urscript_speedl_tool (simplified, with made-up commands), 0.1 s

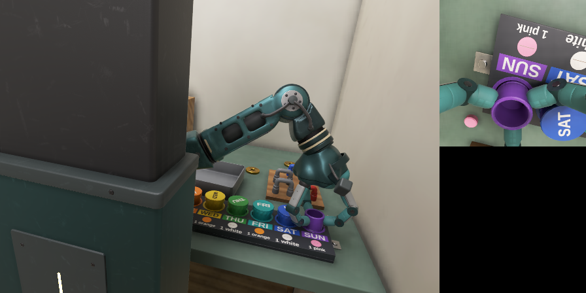R 217 290 447, 7 100 -3, -87 8 49, 32, tips 0 -25 135, 21 12 136, -21 12 136. Base. Camera 317, 3 31 95, 100 -9 0

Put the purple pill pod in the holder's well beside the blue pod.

speedl(in_tool([0.003, -0.003, 0.024, 0.00, 0.00, 0.00]), a=5)
rq_move(225)
set_thumb([0.000, -0.030, 0.020])
set_index([0.031, 0.014, 0.035])
set_middle([-0.032, 0.016, 0.034])
set_base([0.000, 0.000, 0.00])
